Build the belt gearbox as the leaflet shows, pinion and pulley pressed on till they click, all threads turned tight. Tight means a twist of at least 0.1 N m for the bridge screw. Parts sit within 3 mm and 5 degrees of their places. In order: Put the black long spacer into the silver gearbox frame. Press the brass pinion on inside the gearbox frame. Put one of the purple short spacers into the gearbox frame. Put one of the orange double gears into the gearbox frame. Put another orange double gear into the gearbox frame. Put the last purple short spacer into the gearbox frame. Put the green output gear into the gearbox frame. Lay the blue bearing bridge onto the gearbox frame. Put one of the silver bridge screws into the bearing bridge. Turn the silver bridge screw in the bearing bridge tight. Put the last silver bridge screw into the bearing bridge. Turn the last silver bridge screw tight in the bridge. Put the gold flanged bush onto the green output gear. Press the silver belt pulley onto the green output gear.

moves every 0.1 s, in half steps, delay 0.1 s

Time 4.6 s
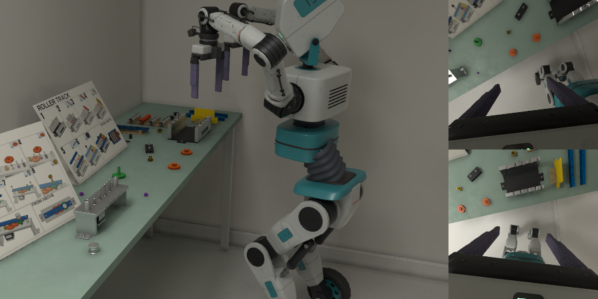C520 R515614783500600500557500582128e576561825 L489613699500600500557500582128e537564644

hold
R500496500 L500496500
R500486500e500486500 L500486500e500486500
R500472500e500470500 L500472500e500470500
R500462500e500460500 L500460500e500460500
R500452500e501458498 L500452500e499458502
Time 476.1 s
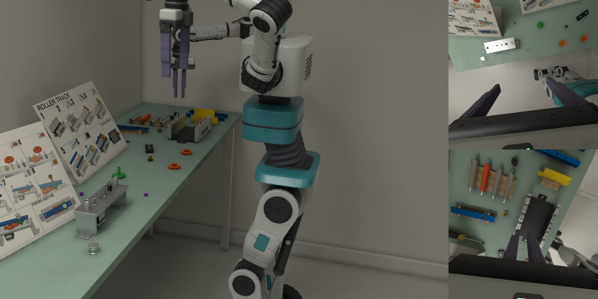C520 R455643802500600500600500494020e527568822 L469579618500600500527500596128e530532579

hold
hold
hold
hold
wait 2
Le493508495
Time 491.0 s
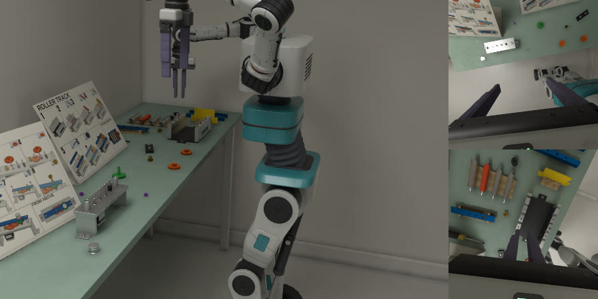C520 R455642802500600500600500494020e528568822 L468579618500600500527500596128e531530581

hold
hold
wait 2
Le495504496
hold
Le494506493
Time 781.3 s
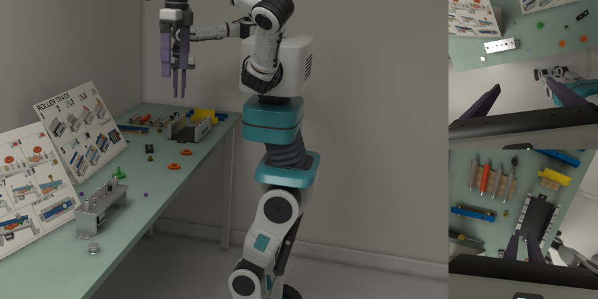C520 R455642802500600500600500494020e528568822 L468579618500600500527500596128e531530581

hold
hold
hold
Le494508493
hold
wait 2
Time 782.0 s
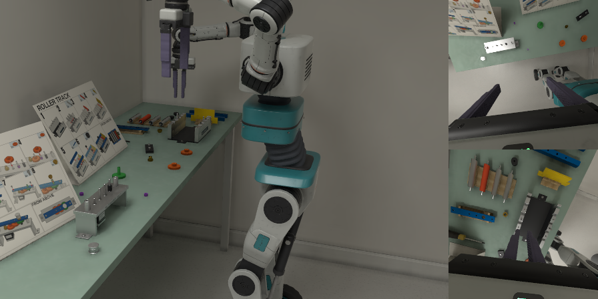C520 R455642802500600500600500494020e528568822 L469579618500600500527500596128e530531580

hold
Le495506496
hold
Le494506493
hold
hold
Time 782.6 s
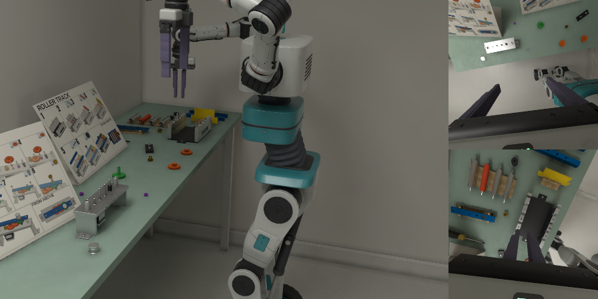C520 R455642802500600500600500494020e527568822 L468578618500600500527500596128e529532579

hold
hold
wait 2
Le493508495
hold
hold
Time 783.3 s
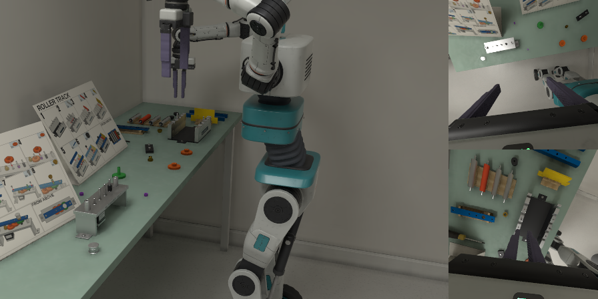C520 R455643802500600500600500494020e527568822 L469579618500600500527500596128e529533578

hold
hold
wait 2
Le493506495
hold
hold
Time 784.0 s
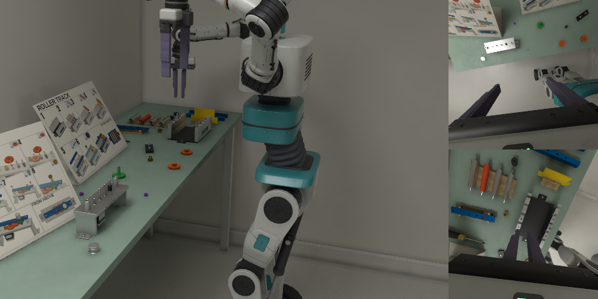C520 R455642802500600500600500494020e528568822 L468578618500600500527500596128e528534577

hold
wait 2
Le515484512
Le527470525
Le525472525
hold
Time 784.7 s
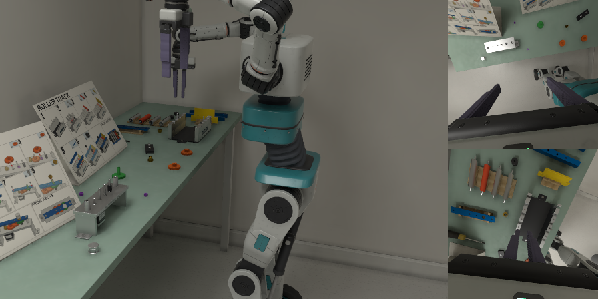C520 R455643802500600500600500494020e527568822 L469579618500600500527500596128e530531580

hold
hold
hold
hold
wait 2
Le494508493
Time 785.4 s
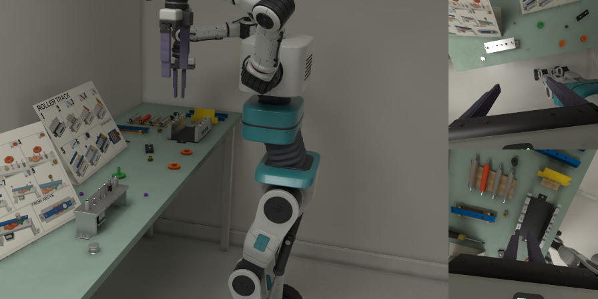C520 R455642802500600500600500494020e528568822 L468579618500600500527500596128e532529581

hold
hold
hold
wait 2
Le494506493
hold
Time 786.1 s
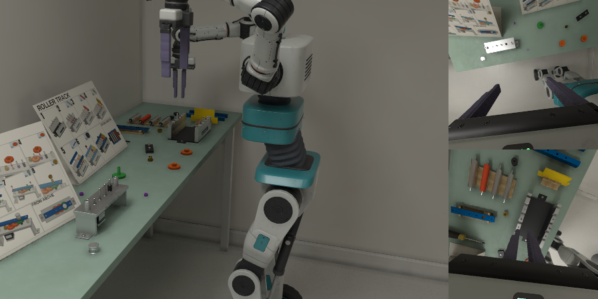C520 R455642802500600500600500494020e528568822 L468579618500600500527500596128e531530581

hold
hold
hold
Le495506496
hold
Le494506493
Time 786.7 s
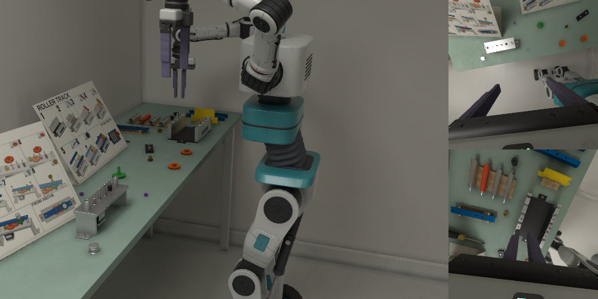C520 R455643802500600500600500494020e528568822 L469579618500600500527500596128e530532579

hold
hold
hold
hold
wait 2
Le493508495
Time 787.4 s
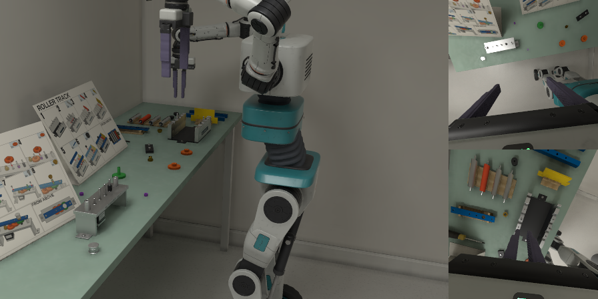C520 R455642802500600500600500494020e527568822 L468579618500600500527500596128e529532579

hold
hold
hold
hold
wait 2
Le493506495
